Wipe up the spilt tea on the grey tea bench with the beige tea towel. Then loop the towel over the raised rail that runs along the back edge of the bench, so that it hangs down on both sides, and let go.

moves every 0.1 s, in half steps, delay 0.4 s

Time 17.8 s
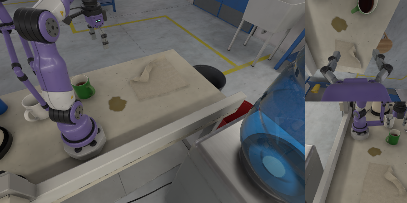C550 R450584393500600500433500574082

hold
R506510500
R519524501500498500493
R533544503500496500500
R545562506500496500494
R554572505500494500500
R559576505501494498495
R560578507501494498500
R560578507501494498496
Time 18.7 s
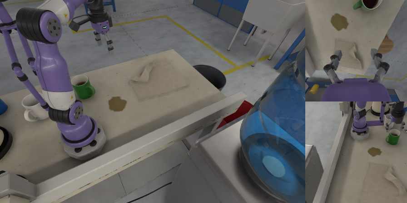C550 R455591394500600500431500573073

R558578507501494498500
R556578506501494498496
R554578505501494498500
R552576504501496498500
R548576505501496498500
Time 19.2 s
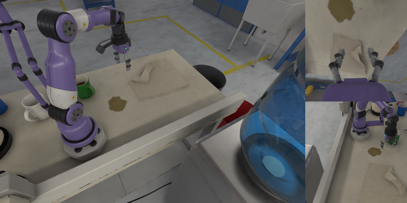C550 R473614396499600500427500568062

R541578506501496498500
R531568504
R521550502501498498500
R513528501
R506510502
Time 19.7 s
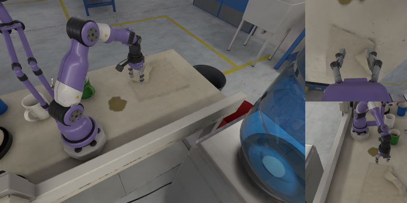C550 R486636397499600500424500565058

hold
R500500500
hold
R500504500
R500510500
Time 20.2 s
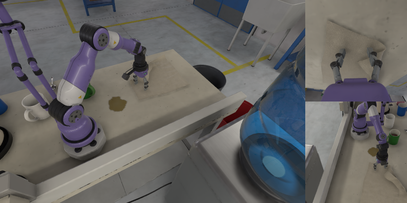C550 R489643397500600500423500564058

R500512500
R500510500500500500487
R498508499
R497504497500500500490
R495502496500500500490
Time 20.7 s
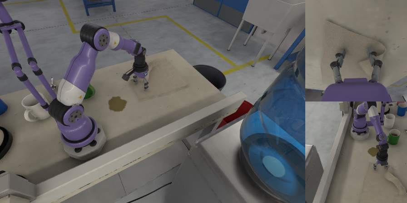C550 R489645397500600500423500564058

R495500496500500500490
R496504494497500501490
R496506494497500501490
R495502496500500500490
R496504494500500500490
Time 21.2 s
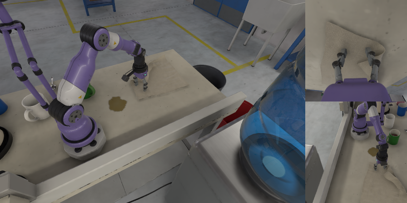C550 R489645397500600501423500564046

R496506494500500500490
R495506496498500499490
R495506496498500499490
R497504497499500502490
R499506497499500502490
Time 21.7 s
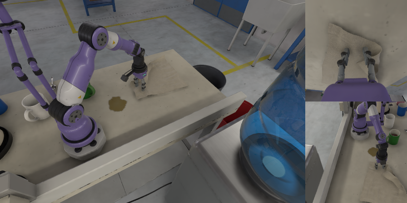C550 R488644396500600501423500564035

R500506500500500500490
R498506499500500500490
R498506499498500499490
R500506500498500499490
R501506498500500500491
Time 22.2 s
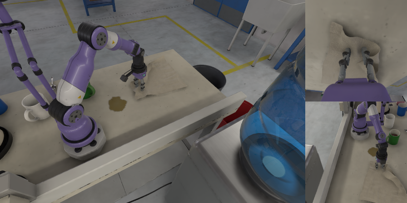C550 R487644395500600500423500564029

R501506498500500500490
R500506500500500500491
R498506499500500500495
hold
hold
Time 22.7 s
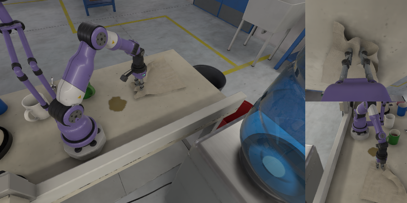C550 R487644395500600500423500564008

R493486495498494499500
R488472493497488501500
R482466490497480503500
R478468486495474502500
R476480486495470502500
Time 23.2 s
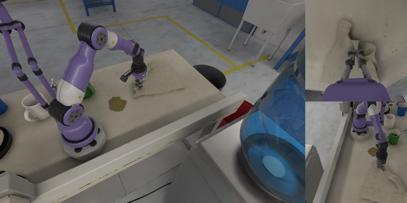C550 R487644395500600500423500564002

R478494486494468504500
R479502487493468506500
R479504487494468504500
R474506485496468505500
R470510483495468507500
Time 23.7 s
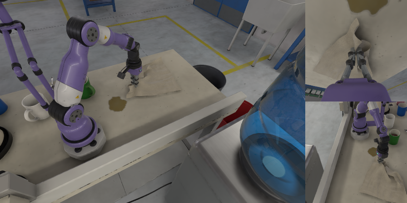C550 R481637391498600495409500542002

R463516480495470507500
R454522475496472505500
R449526472497478503500
R449526472498482504500
R452518474500476506500
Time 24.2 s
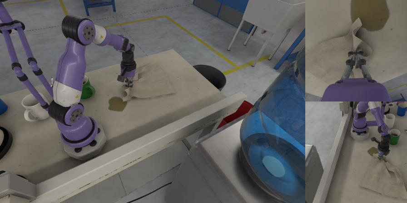C550 R474639387495599490401497516002

R454506475500468506500
R448504468500466504490
R442504463500464504500
R449504457500464506500
R468504457500464506500
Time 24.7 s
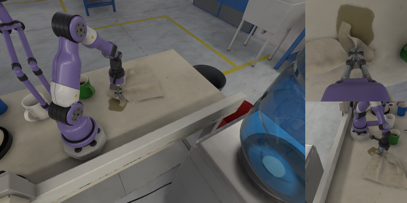C550 R461644380495599488401494492002

R508502475500464506500
R548502498500466506500
R572504519500480504500
R581504529500494500500
R577504523
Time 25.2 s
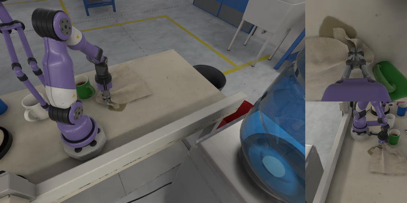C550 R450644370495599488409491459002

R563504509
R524504484
R478504459
R443502448
R431502448
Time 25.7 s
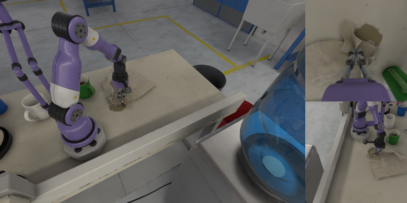C550 R468644375493599487416488448002

R438504446
R456504449
R501502472
R545502497
R571504516
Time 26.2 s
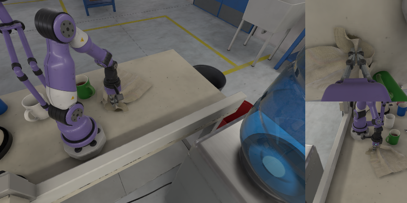C550 R458644364495599488415490448002

R581504529
R579502524
R565504510
R530504486
R492504466
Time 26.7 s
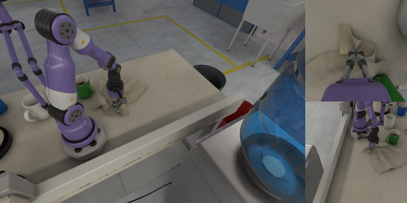C550 R465644361493599487416488448002

R465504459
R451504462
R452504465
R461502469
R475502481
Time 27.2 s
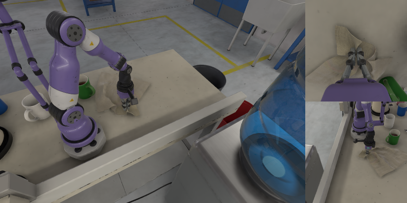C550 R473644359495599488415489448002

R492504494
hold
hold
hold
R513478490496500498500
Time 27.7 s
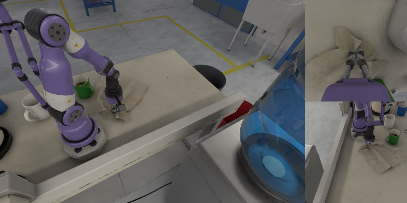C550 R463644352495599488415489448002

R527452481493500495500
R542428476490500492500
R551414471488502488500
R553408466486502488500
R555410462485502489500
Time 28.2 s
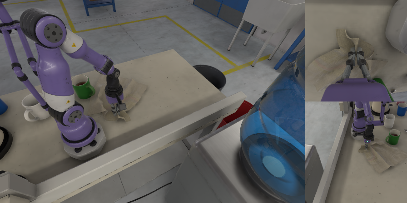C550 R465641351496599486415489448002

R559416453486502488500
R562426444484502487500
R566440434482502486500
R568454424483502484500
R569470418483502484500
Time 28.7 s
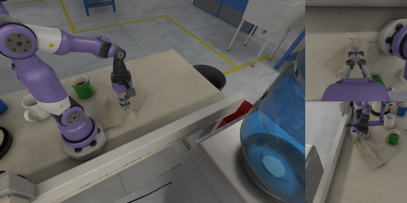C550 R479617341505597476414492449002

R569480412483502484500
R570486410485502485500
R569492412485502485500
R562512419488500486500
R552532431491500490500
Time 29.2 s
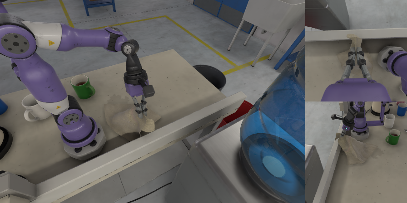C550 R497605322516592463413495452002

R532556459498500495500
R513576484504500500500
R504584495510500502500
R501582498511500505500
R500570500509502504500
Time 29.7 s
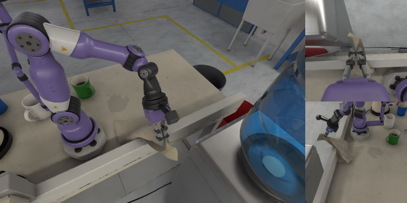C550 R513609300524586454412499452002

R500552500
R500528500504500500500
hold
R500500500500500500500
hold
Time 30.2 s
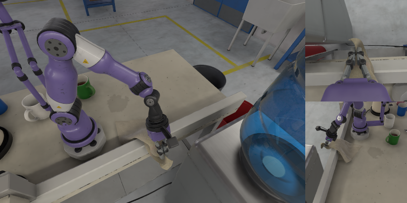C550 R514631299521589460412500453002

hold
hold
hold
hold
hold
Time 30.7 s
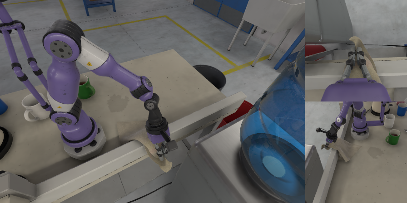C550 R513632299521590461412500453002

hold
hold
hold
R504512491506500502500
R507524479510500506500
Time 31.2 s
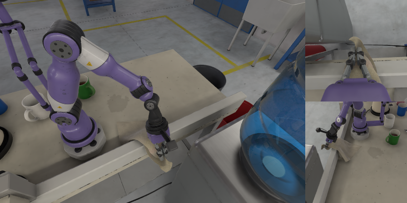C550 R513632299521590461412500453002

R508532471516500509500
R509534469518500508500
R507530473517498507500
R507524479510498506500
R503512488506500502500
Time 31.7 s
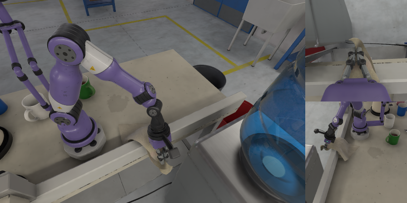C550 R514635296517593466412499453002

hold
R500500500500500500500
hold
hold
hold
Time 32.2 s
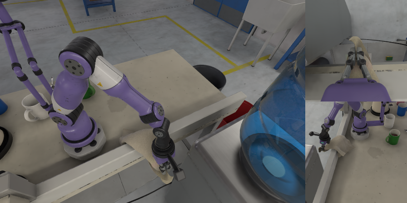C550 R516642290513597477412500453002

hold
hold
hold
hold
hold
